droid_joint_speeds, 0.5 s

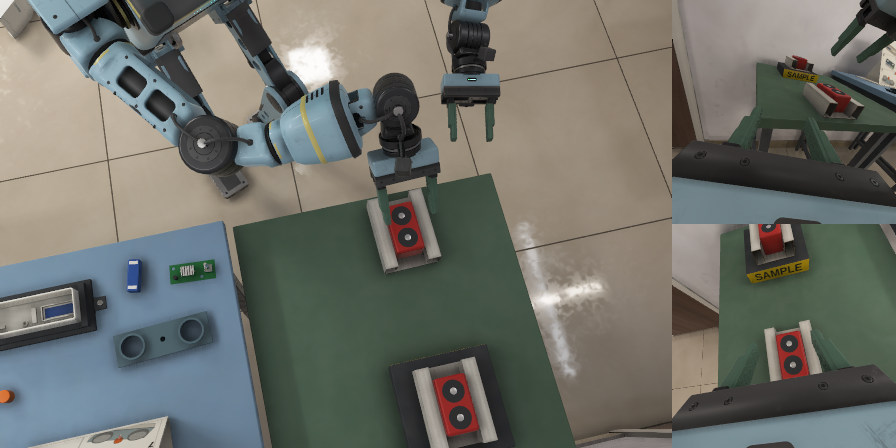R joints 117 -4 -71 65 34 -101 -100, 679 8 145, 60 -27 -75, -41 -91 -1, 72. L joints 95 65 -89 105 -93 -16 -16, 614 237 44, 78 -63 -8, -63 -78 -1, 60. Torso joints 321. Camera 885 -314 1227, -24 18 -95, 62 78 0

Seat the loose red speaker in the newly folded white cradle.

[0.03, -0.01, 0.02, -0.01, 0.01, -0.02, -0.02, 0.34, 0.00, 0.00, 0.00, 0.00, 0.00, 0.00, 0.00, 0.46, 0.000]
